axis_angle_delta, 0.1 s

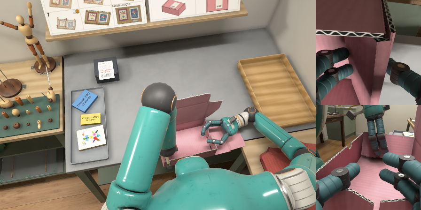R 343 -148 861, -26 96 -7, 96 27 10, 26, tips 0 -19 143, 12 26 146, -12 22 146. L 338 54 819, 33 -3 -94, -3 100 -4, 37, tips 0 25 145, 12 -32 146, -12 -26 146. Base. Camera -94 170 1944, 51 -11 -85, -20 -98 1

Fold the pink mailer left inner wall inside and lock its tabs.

right position: -0.3 -0.1 -1.4; rotation: 0.27 0.95 -0.13 1.2; gripper: 3.6; thumb: 0.0 -0.7 0.1; index: 0.0 -0.1 0.0; middle: 0.0 0.3 0.0
left position: 0.2 0.4 -0.2; rotation: 0.94 -0.20 0.28 2.6; gripper: 3.0; thumb: 0.0 -0.2 0.0; index: 0.0 0.3 0.0; middle: 0.0 0.5 0.0
